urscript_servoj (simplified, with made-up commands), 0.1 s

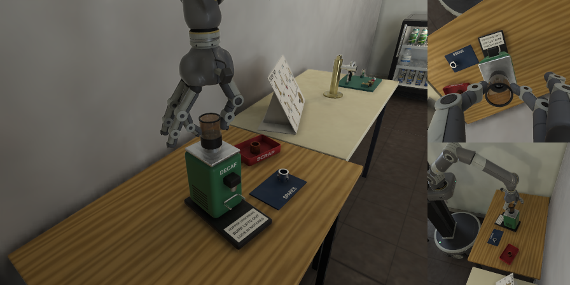R joints 29 42 13 79 -29 71 -79, 665 -225 253, 0 0 -100, 71 70 0, 42, tips 0 -33 175, 30 101 174, 0 32 178, -30 101 174. Torso joints 721. Camera 420 292 544, 36 -78 -51, -92 -39 -6
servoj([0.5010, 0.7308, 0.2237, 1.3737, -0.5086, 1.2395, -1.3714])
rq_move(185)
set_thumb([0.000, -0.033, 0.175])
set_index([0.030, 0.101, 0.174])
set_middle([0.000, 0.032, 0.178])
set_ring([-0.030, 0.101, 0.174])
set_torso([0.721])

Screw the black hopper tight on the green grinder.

servoj([0.4470, 0.7298, 0.1425, 1.3621, -0.4559, 1.2486, -1.0529])
rq_move(209)
set_thumb([0.000, -0.005, 0.165])
set_index([0.030, 0.096, 0.176])
set_middle([0.000, -0.011, 0.158])
set_ring([-0.030, 0.096, 0.176])
